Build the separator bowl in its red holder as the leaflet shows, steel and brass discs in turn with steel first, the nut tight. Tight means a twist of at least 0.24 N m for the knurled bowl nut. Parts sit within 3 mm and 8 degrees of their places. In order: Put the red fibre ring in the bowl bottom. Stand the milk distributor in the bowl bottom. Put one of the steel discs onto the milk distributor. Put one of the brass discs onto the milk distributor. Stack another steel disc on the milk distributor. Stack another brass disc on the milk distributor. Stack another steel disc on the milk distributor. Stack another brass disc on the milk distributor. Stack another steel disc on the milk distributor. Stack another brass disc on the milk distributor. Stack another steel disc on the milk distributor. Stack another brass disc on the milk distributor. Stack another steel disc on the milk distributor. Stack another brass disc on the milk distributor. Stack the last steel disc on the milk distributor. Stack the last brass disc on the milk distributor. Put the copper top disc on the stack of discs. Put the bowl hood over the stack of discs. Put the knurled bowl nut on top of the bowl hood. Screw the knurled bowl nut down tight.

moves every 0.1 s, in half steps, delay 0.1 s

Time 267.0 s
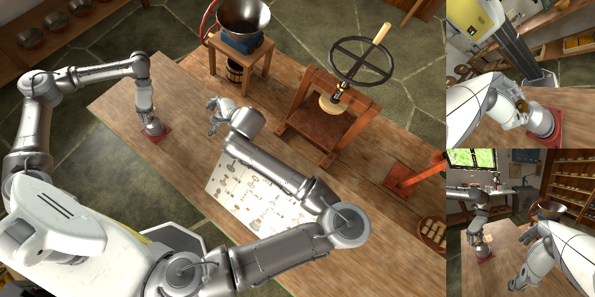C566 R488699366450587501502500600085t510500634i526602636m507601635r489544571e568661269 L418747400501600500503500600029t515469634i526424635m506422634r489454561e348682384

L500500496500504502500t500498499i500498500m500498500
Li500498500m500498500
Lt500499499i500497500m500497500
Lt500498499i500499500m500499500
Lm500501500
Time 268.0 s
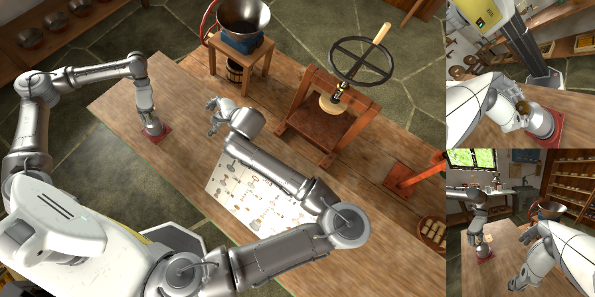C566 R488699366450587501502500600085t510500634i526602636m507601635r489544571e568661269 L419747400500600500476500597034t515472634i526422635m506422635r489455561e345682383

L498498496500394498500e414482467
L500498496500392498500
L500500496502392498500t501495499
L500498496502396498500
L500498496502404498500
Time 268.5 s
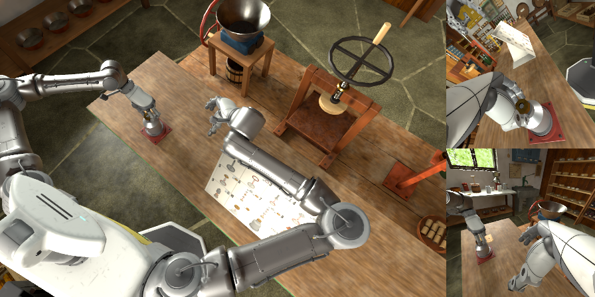C566 R488699366450587501502500600085t510500634i526602636m507601635r489544571e568661269 L418748400498600500406498534031t515470634i526423635m506422635r489455561e323676374

L501498494502412498500e461510472
L503498494502412496500e464564467
L502498496502406496500t500499500e477598468
L500498498502402498500m500503500
L500496498504404500500t500501500i500499500m500501500r500501505
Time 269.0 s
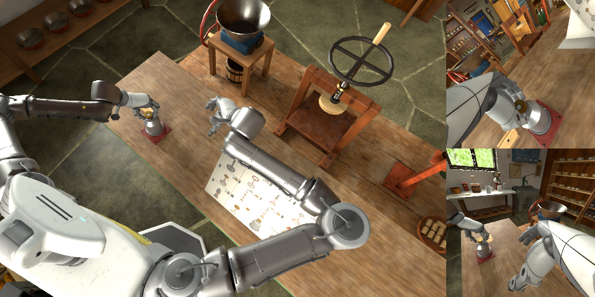C566 R488699366450587501502500600085t510500634i526602636m507601635r489544571e568661269 L418748399499600499413498451031t516468634i526423635m507420635r489455561e312684365

L500496498504420500500t500503500i500503500m500501500r501502510
L500498500504442500500t499503501m500501500
L500498498502466500500r500500505
Lt500498500i499501500m500502500
Lt501492498i499503500m500504499r500499498
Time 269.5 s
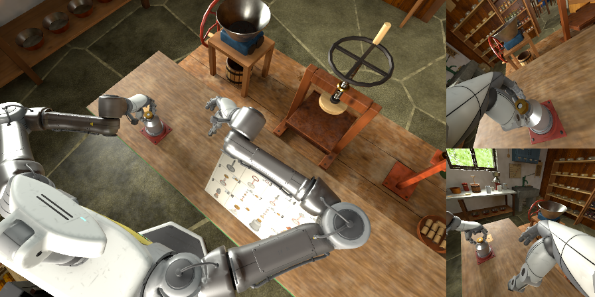C566 R488699366450587501502500600085t510500634i526602636m507601635r489544571e568661269 L419747399500600500450500413033t515471634i526423635m507420635r490457571e317699365

Lt501487496i499506499m500507498r500500497
L500500498500518500500t501490497i499505499m500506498r500500497
L500500498500542500500t500492498i499505499r500500497
L498498498500550500500t500492498i499506499r500500497
L498498496500546500500t500492498r500500497
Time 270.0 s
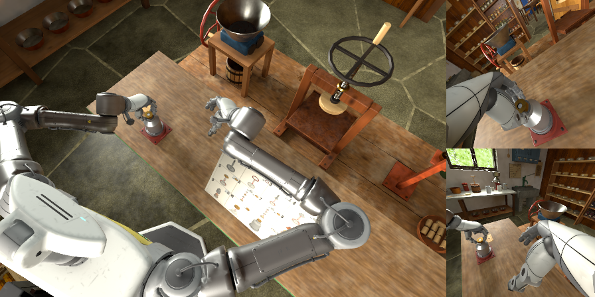C566 R488699366450587501502500600085t510500634i526602636m507601635r489544571e568661269 L419747400500600500435500424027t516467633i525424635m507422635r489456567e315697364

L500498496500530500500t500492498r500499497
Lt500491498r500499497
Lt500491498r500499497
Lt500491498r500499497
Lt500491497i499506498m500506498
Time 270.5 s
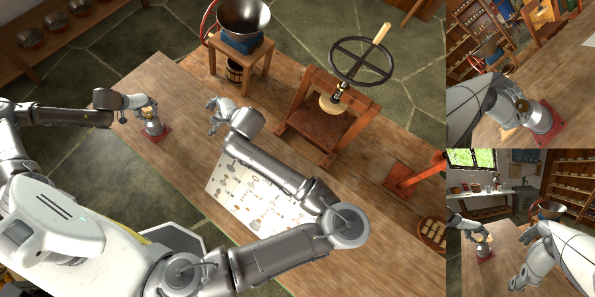C566 R488699366450587501502500600085t510500634i526602636m507601635r489544571e568661269 L419747400500600500423500436027t516467633i525424635m507422635r489455562e312691364

Lt501480493i499512497m500511497
L500498498500502500500t502470487i498517495m500516494r500499500
L500498498500526500500t502470487
L500498496500558500500t502470487i498518495m499517494
L500498496500576500500t502470487
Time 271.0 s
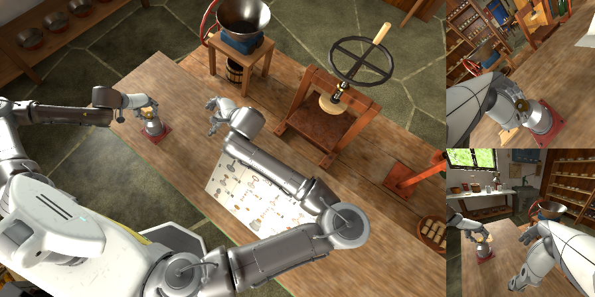C566 R488699366450587501502500600085t510500634i526602636m507601635r489544571e568661269 L419747400499600500418499442025t516465633i526425635m507423635r489454561e312690364

L500498498500580500500t502470487r500500499
L500498498500582500500t502470487m500517494
L500498498500582500500t502470487
L502498496498580500500t502470487
L501498494498580500500t502470487
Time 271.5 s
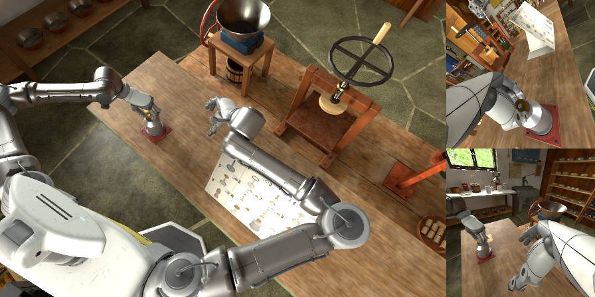C566 R488699366450587501502500600085t510500634i526602636m507601635r489544571e568661269 L418747400499600501402499519025t516465633i526425635m506423635r489454560e316677370

L501496494498572500500t502470487
L501498494498562500500t502470487
L501498494500548500500t502470487
L501498494500536500500t502469487
L501498494498522500500t502469487
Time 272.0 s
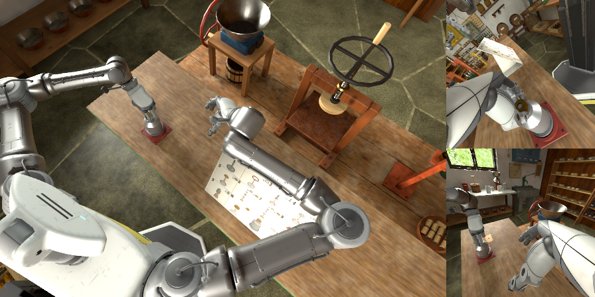C566 R488699366450587501502500600085t510500634i526602636m507601635r489544571e568661269 L418747400500600501427500569025t516466633i526426635m506423635r489454560e327681376

L501498494498510500500t502469487
Lt502469487
Lt502469487
Lt502469487
L499498494500508500500t502469487
L499498494500520500500t501469487
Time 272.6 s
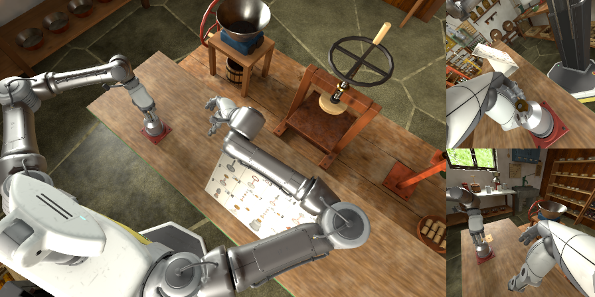C566 R488699366450587501502500600085t510500634i526602636m507601635r489544571e568661269 L418747400500600500432500574025t516466633i526426635m506423635r489454560e330682377

L501498494498518502500t501469487
Lt501469487m500516494
L501498494500502500500t501469487
Lt501469487
Lt501469487
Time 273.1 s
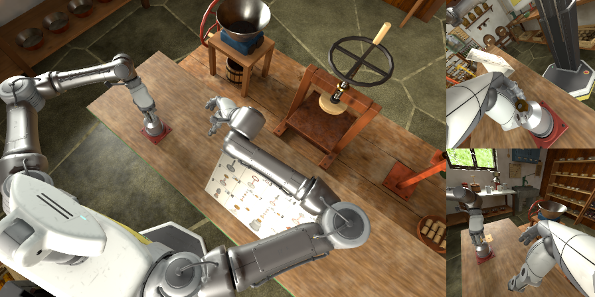C566 R488699366450587501502500600085t510500634i526602636m507601635r489544571e568661269 L419747400500600501440499580025t516466633i526426635m506423635r489454560e333683378

L499498494498508500500t501469487
L499498494498520500500t501469487e523502510
L501498494498518500500t501469487
Lt501469487
L501498494500502500500t501469487
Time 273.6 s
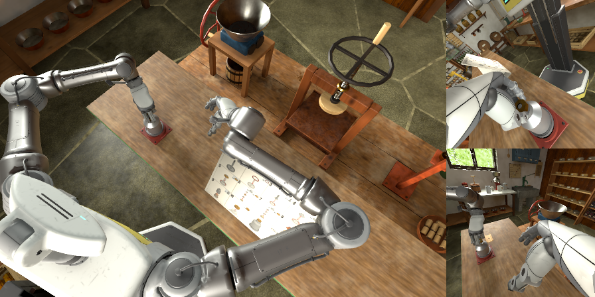C566 R488699366450587501502500600085t510500634i526602636m507601635r489544571e568661269 L418747400500600500448500585025t516466633i526426635m506423635r489454560e335682379

Lt501469487
Lt501469487
L499498494498508502500t501469487
L499498494498520502500t501469487
L501498494500522500500t501469487
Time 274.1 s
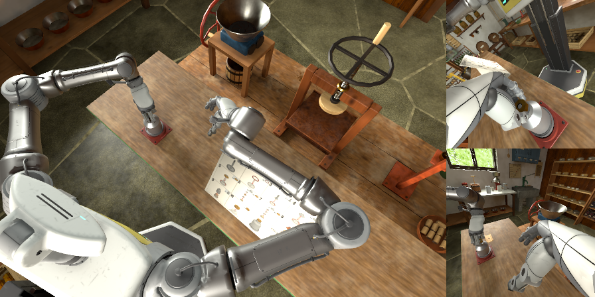C566 R488699366450587501502500600085t510500634i526602636m507601635r489544571e568661269 L418747400500600500451500587025t516466633i526426635m506423635r489454560e336682380

L501498494500518500500t501469487
L499498492498512500500t501469487
Lt501469487
Lt501469487
Lt501469487
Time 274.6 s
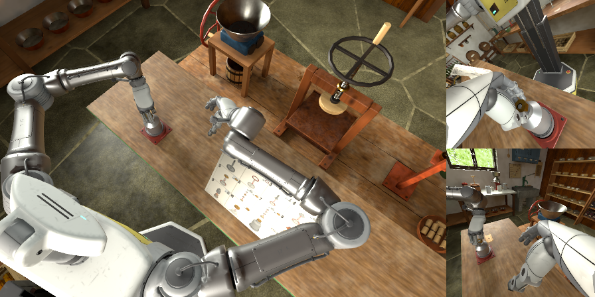C566 R488699366450587501502500600085t510500634i526602636m507601635r489544571e568661269 L418747400500600500463500593025t516466633i526426635m506424635r489454560e339683381

Lt501469487
L501498492500516500500t501469487
L501498494500538500500t501469487
L501498494498544502500t501469487
L501498494498538502500t501468487
L499498492500524502500t501468487
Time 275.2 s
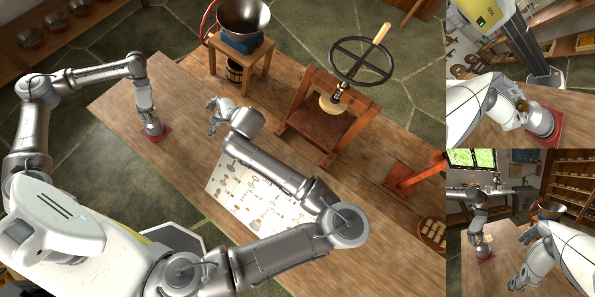C566 R488699366450587501502500600085t510500634i526602636m507601635r489544571e568661269 L419747400500600500486500599025t516466633i526427635m506424635r489454560e344684382

Lt501468487
Lt501468487
Lt501468487
Lt500471489i498514496m500514495
L499498494498494500500t500487496i499506498m500506498
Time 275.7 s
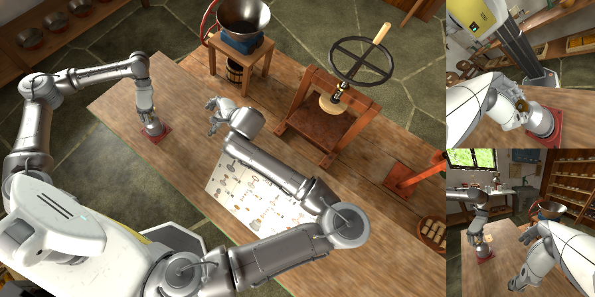C566 R488699366450587501502500600085t510500634i526602636m507601635r489544571e568661269 L419747400500600501493499600025t516467633i526427635m507424635r489454560e346684383

L499498494498488500500t500501500i500499500m499500500e500498500
L497498492498488502500m500499500
hold
Lt500498499i500498500m500498500
Lt500498499i500497500m500497500
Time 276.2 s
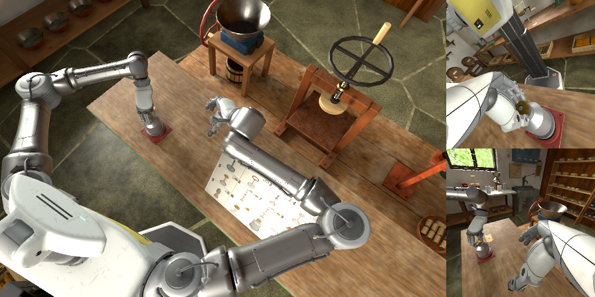C566 R488699366450587501502500600085t510500634i526602636m507601635r489544571e568661269 L419747399500600500487500599031t515472634i526426635m507423635r489454560e345683383

L498500498500484500500t500500499i500496500m500496500
L498500498500460500500i500498500m500498500
L498500496500438500500
L498500496500424500500m500502500
L498498496500418500500t501496499m500503500e437488476
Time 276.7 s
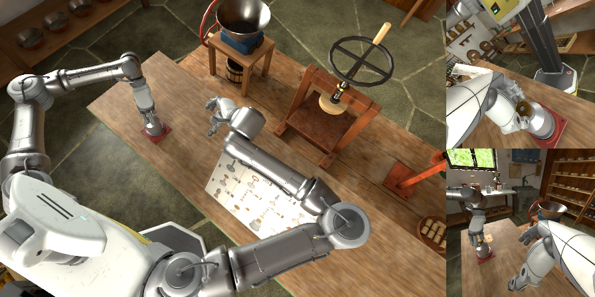C566 R488699366450587501502500600085t510500634i526602636m507601635r489544571e568661269 L419747400500600500455500589037t514475633i526422635m506420635r489454560e339683381

L498498496502420500500t500501500i499499500m501500500r500502505
L500498496502436498500t500502500i499503500m500502500r500503511
L500498496500454498500t500502501m500505500
L500498496500472498500t500502501m500505500
Li500503500m500505500r500500502
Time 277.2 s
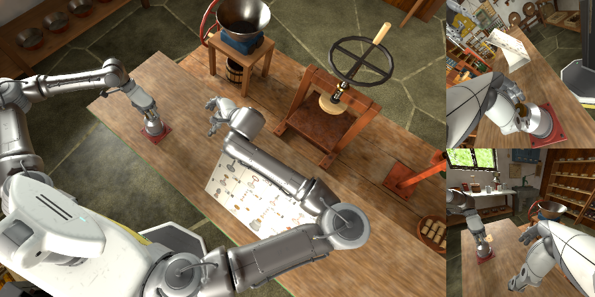C566 R488699366450587501502500600085t510500634i526602636m507601635r489544571e568661269 L419747399500600500414500550036t514477634i525425635m507425635r489457570e324680375

Li500503500m500505500
Li500503501m500499500
Li500503501m500499500
Li500504500
L500498498500514500500i500506500
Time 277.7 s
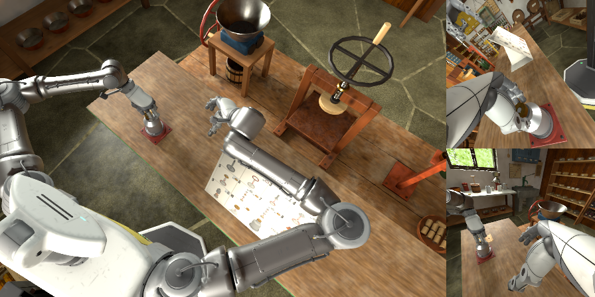C566 R488699366450587501502500600085t510500634i526602636m507601635r489544571e568661269 L419747399500600500413500548034t514478634i525429636m507426635r489457571e323680374

L500498498500534500500i500506500
L500498498500542500500i500505500
L500498498500540502500t500496499i500502499m500501499
L500498498500532502500t501486497i499506497m500506498r500500498
L500498498500522500500t502474493i498512495m500512496r500500497e528500513
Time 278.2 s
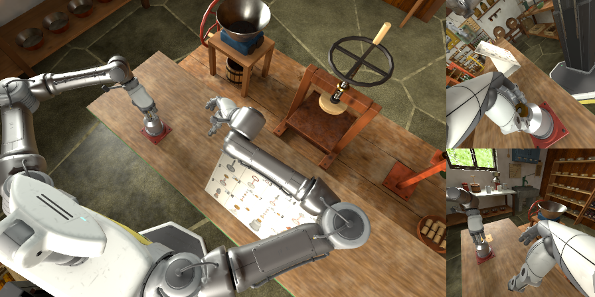C566 R488699366450587501502500600085t510500634i526602636m507601635r489544571e568661269 L419747399500600500431500572030t514477634i526434636m507427635r489457571e329682377

L500498498500512500500t504464487i497518493m499517493r500500497
Lt503465488r500500497
L502496498500502500500t503466488m499518493r500500497
Lt503466488r500500497
Lt503466487i498515494m500519492r500500497
